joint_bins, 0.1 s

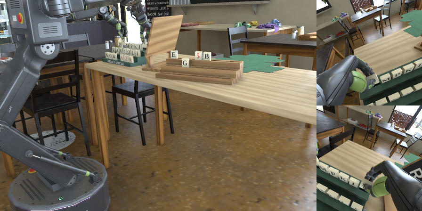R joints 97 12 -114 63 -97 36 -113, 668 14 929, 0 35 -94, 100 3 1, 7, tips 16 36 125, 24 58 125, 6 57 125, -10 43 56, -22 42 51. L joints 72 38 -62 66 70 -58 30, 675 237 931, 0 -31 -95, -100 -2 1, 7, tips 15 -34 124, 24 -56 126, 6 -57 126, -10 -43 56, -22 -42 51. Torso joints 391. Base. Camera -527 -1458 1127, 62 71 -32, 74 -67 -4

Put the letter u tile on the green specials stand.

127 128 128 127 127 127 128 0 128 128 128 128 128 128 128 128 128 128 128 128 128 128 128 126 128 128 128 127 130 129 0 128 128 128 128 128 128 128 128 128 128 128 128 128 128 128 128 128 128 128
